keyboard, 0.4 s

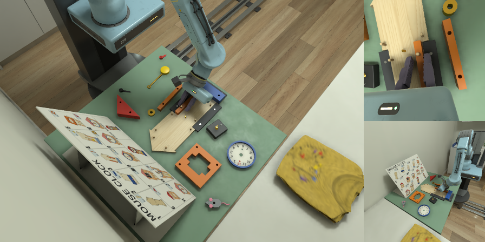R 14 823 497, -46 74 -49, -73 0 68, 23. Base. Camera 1610, 1 89 46, 100 -1 0

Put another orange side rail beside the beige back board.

> a1 w1 x2
